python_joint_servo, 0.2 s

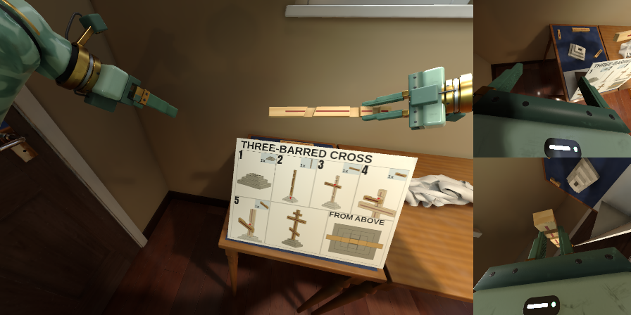R joints 63 58 -21 96 -108 87 -109, 584 -310 329, 55 66 -52, -68 0 -73, 23. L joints 80 49 -34 117 112 -110 -118, 534 206 354, 58 -40 -71, -51 -86 8, 110. Torso joints 280. Base. Camera 173 3 523, 75 3 -66, 4 -100 0
right.servo_j([1.091, 1.008, -0.360, 1.669, -1.883, 1.522, -1.905])
right.gripper.move(0.023)
left.servo_j([1.393, 0.864, -0.598, 2.038, 1.957, -1.913, -2.053])
left.gripper.move(0.110)
torso.move(0.280)
base.move(0.000, 0.000, 0.000)

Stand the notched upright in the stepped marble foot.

right.servo_j([1.092, 1.007, -0.361, 1.667, -1.883, 1.522, -1.905])
right.gripper.move(0.000)
left.servo_j([1.392, 0.864, -0.597, 2.037, 1.957, -1.912, -2.055])
base.move(0.019, 0.058, -0.126)
